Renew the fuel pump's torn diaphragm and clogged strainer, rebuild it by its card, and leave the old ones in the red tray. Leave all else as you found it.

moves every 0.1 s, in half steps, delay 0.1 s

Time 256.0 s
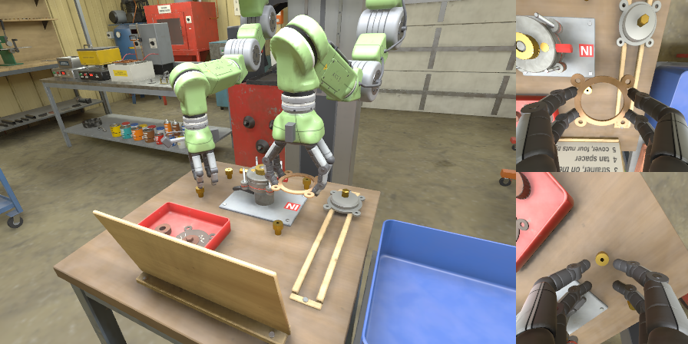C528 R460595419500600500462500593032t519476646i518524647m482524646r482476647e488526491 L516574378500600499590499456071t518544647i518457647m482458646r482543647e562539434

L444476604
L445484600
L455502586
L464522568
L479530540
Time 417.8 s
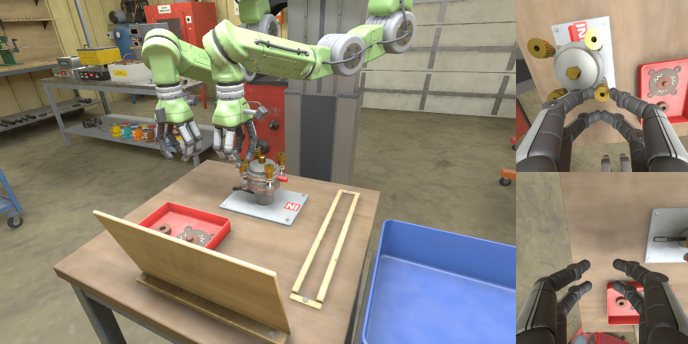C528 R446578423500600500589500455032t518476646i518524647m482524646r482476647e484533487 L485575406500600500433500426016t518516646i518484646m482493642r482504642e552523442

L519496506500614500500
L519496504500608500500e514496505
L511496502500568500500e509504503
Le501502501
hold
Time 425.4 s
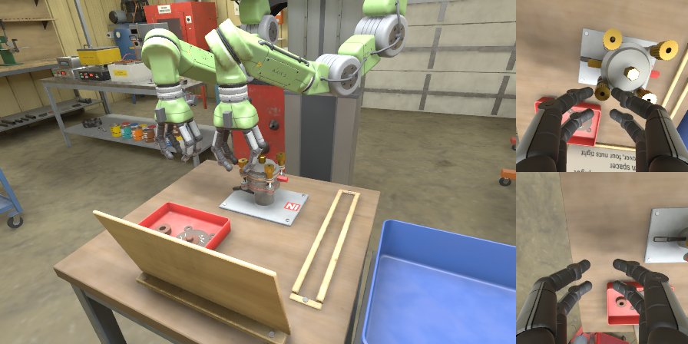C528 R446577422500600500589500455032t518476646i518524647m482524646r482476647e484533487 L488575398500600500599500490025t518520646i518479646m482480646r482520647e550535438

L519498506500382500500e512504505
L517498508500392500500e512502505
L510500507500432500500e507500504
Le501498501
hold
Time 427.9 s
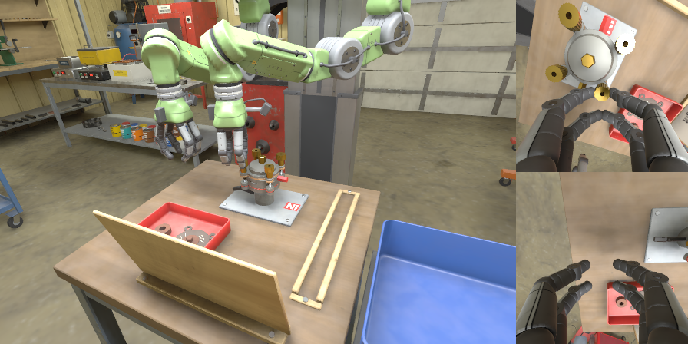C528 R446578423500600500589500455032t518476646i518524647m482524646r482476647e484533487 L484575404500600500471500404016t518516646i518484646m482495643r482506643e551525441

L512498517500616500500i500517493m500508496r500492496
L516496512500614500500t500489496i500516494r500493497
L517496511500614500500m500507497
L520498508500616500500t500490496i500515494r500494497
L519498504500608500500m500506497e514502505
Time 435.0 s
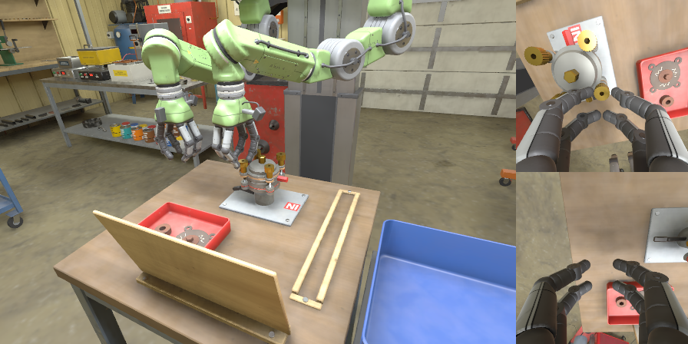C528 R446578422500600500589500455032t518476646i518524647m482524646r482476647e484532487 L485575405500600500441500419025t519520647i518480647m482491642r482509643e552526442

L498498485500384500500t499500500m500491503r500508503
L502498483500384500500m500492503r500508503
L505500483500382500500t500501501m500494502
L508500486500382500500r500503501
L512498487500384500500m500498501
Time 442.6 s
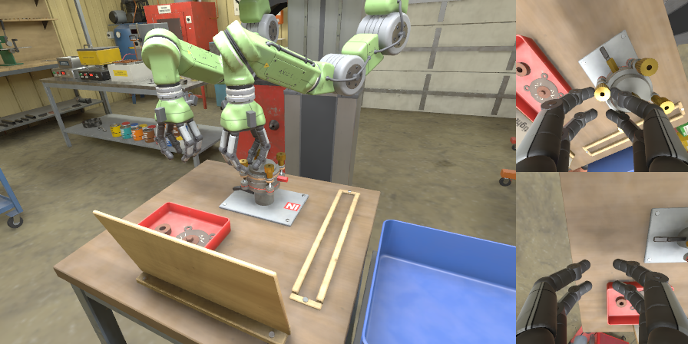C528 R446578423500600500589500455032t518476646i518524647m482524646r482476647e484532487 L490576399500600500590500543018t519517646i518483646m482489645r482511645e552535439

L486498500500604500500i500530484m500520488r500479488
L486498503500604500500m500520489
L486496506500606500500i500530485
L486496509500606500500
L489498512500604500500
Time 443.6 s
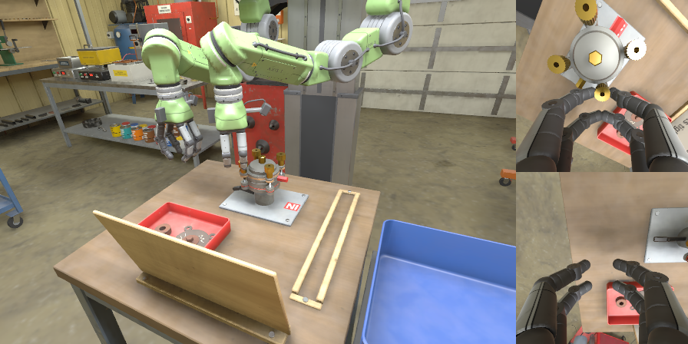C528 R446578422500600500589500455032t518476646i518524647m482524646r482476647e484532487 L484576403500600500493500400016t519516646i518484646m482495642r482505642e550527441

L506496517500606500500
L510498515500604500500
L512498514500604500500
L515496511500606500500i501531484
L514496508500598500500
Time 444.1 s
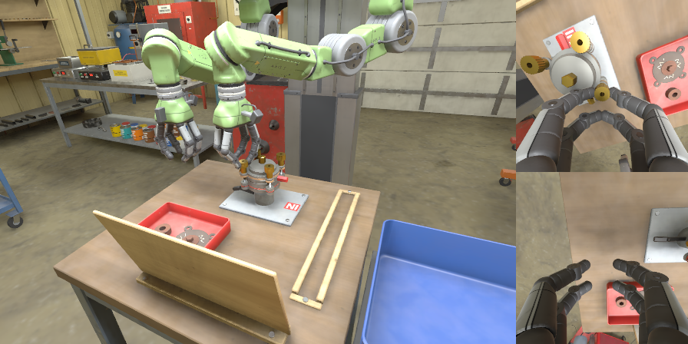C528 R446578423500600500589500455032t518476646i518524647m482524646r482476647e484532487 L486576406500600500418500443016t519516646i518484646m482495642r482505642e553524443

L510498504499562501500
Li501531484
L501498501500504500500t498479490i502532483
Li502531483
Li502531483
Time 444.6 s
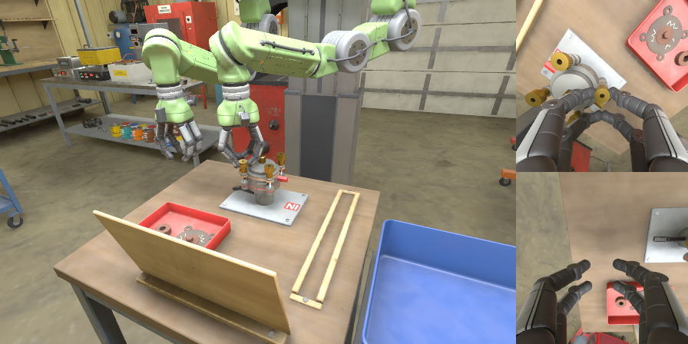C528 R446578422500600500589500455032t518476646i518524647m482524646r482476647e484532487 L487576406500600500403500477015t519515646i518484646m482495642r482505642e555522444

L502496507500502500500i502531483
L504496507500520500500i502531484
L504498507500534500500i502531484
L504498507500524500500i502530484
Li502530484
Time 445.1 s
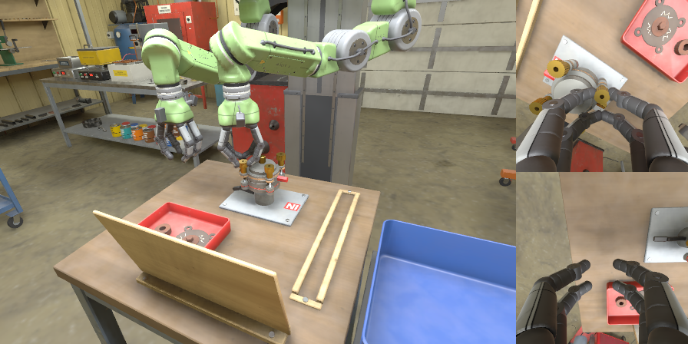C528 R446578422500600500589500455032t518476646i518524647m482524646r482476647e484532487 L488576406500600500400500494014t519515646i518485646m482495642r482505642e555521444

Lt499479490i502530484
Li502530484
Lt499484493i502523489m500515492r500485492
Lt500495498i501508497m500505498r500495498
L500498508500502500500t500501500i500499500m500499500r500501500
Lt500501500i500499500m500499500r500501500
L502496507t500501500i500499500m500499500r500501500
L502486504501498501500t500502500i500499500m500498500r500502500
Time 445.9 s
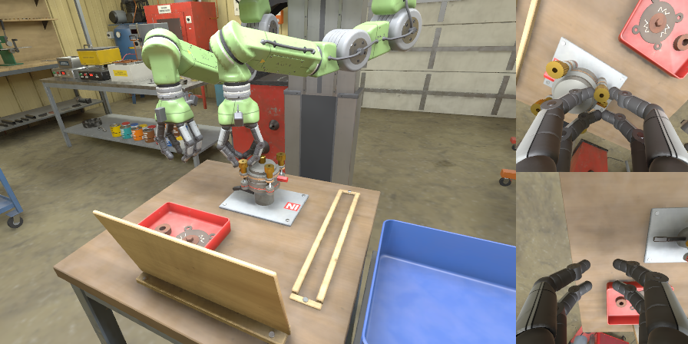C528 R446577422500600500589500455032t518476646i518524647m482524646r482476647e484532488 L488576407500600499400500495019t519517646i518482646m482493643r482507643e555521444

L503470500501496501500t499506500i500496500m500492501r500508501e496496496
L508456497500490500500t499507500i500494500m500488502r500512502e496494496
L515450492500482500500t499504500i500495500m500488503r500512503e498494496
L533462482501458499500i500498500m500491502r500509502e508502494
L553482470501434499500m500494502r500506502
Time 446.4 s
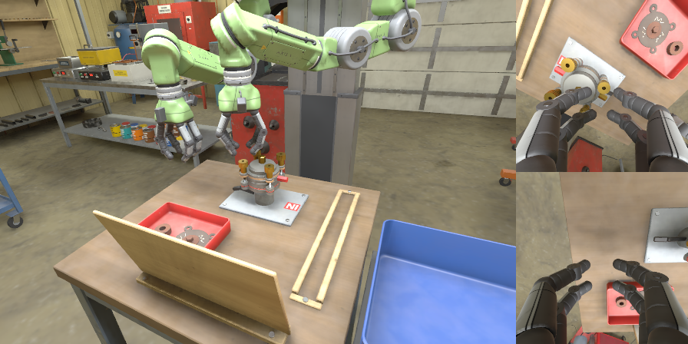C528 R446578423500600500589500455032t518476646i518524647m482524646r482476647e484533487 L490566406499600500401499484032t518524646i518476646m482481645r482519645e557521444

L565496460500416500500m500496501
L573504456500404500500
L578508455500400497500
L576508453500400497500r500501500
L576510453501398499500
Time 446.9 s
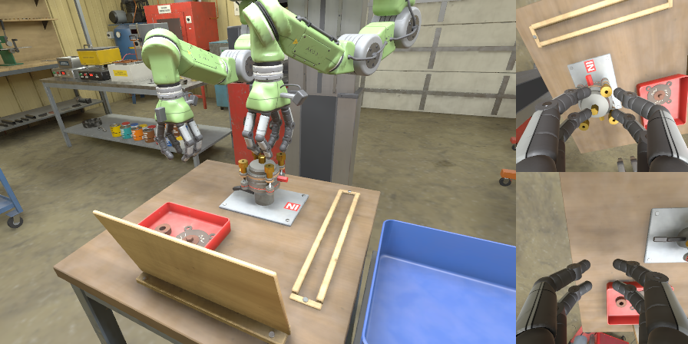C528 R446577423500600500589500455032t518476646i518524647m482524646r482476647e484533487 L507566396499600500439500421032t518524646i518476646m482477646r482523646e564525444

L576508453500400500500e527508500
L575508455499400499500e524500501
L575508455500398497500e520504496
L575508455500400497500e517504494
L572506455499404499500
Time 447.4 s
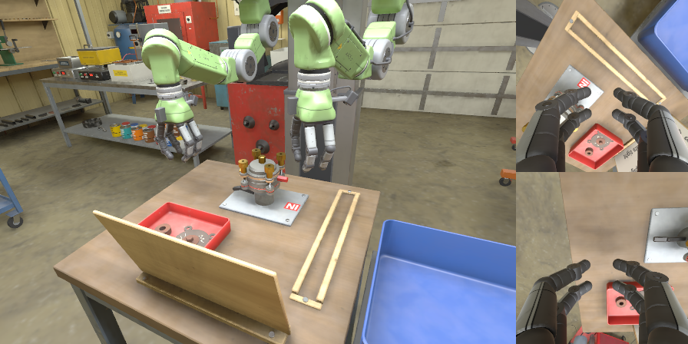C528 R446578423500600500589500455032t518476646i518524647m482524646r482476647e484533487 L530568382499600500540500408032t518524646i518476646m482476646r482524646e572528443

L564506461500414500500e510506490
L554506468500428500500e510500490
L539504479499450499500
L522502488499470499500
L510498495
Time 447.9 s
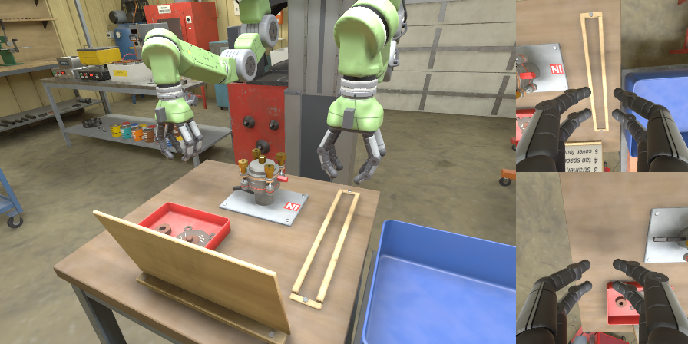C528 R446577422500600500589500455032t518476646i518524647m482524646r482476647e484533487 L543570373499600500586501450032t518524646i518476646m482476646r482524646e574529441

L503498500500498500500
hold
hold
L500498503
hold
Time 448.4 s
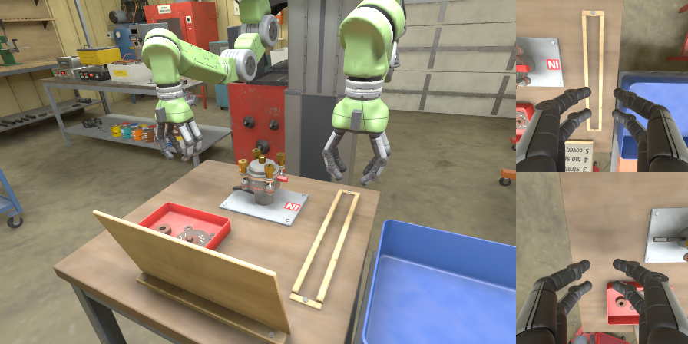C528 R446577422500600500589500455032t518476646i518524647m482524646r482476647e484533487 L545570373500600500589500455032t518524646i518476646m482476646r482524646e574529441

hold
hold
hold
hold
hold
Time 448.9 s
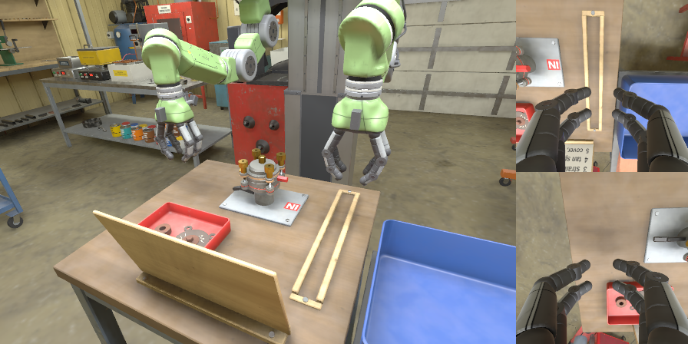C528 R446577422500600500589500455032t518476646i518524647m482524646r482476647e484533487 L545570373500600500589500455032t518524646i518476646m482476646r482524646e574529441

done
